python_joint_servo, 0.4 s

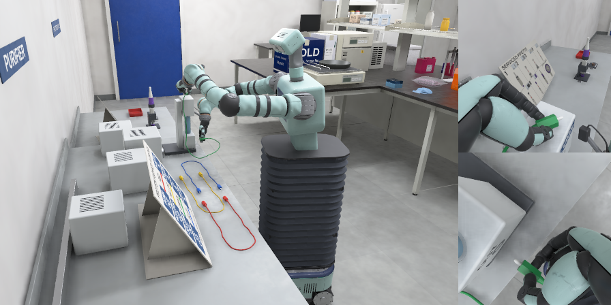R joints 58 59 -57 100 -103 69 -71, 490 -112 899, -3 94 -34, 10 -33 -94, 2, tips 15 29 90, 15 50 92, 5 38 54. L joints 95 36 -56 80 -110 64 -141, 562 -90 1154, -23 -60 -77, -93 37 0, 3, tips 13 -28 104, 13 -49 106, 5 -38 54. Torso joints 243. Base. Camera 457 1677 1582, -6 -92 -39, -100 6 1
right.servo_j([1.006, 1.031, -1.001, 1.751, -1.804, 1.208, -1.232])
right.gripper.move(0.002)
right.move_thumb(0.015, 0.029, 0.090)
right.move_index(0.015, 0.050, 0.092)
right.move_middle(0.005, 0.038, 0.054)
left.servo_j([1.650, 0.624, -0.974, 1.392, -1.915, 1.122, -2.462])
left.gripper.move(0.003)
left.move_thumb(0.013, -0.028, 0.104)
left.move_index(0.013, -0.049, 0.106)
left.move_middle(0.005, -0.038, 0.054)
torso.move(0.243)
base.move(0.000, 0.000, 0.000)

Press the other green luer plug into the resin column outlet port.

right.servo_j([1.031, 0.995, -1.006, 1.688, -1.800, 1.214, -1.254])
right.gripper.move(0.000)
right.move_thumb(0.015, 0.033, 0.088)
right.move_index(0.015, 0.046, 0.090)
right.move_middle(0.005, 0.038, 0.053)
left.servo_j([1.618, 0.620, -0.985, 1.408, -1.931, 1.091, -2.449])
left.gripper.move(0.000)
left.move_thumb(0.013, -0.034, 0.102)
left.move_index(0.014, -0.041, 0.104)
left.move_middle(0.005, -0.038, 0.053)
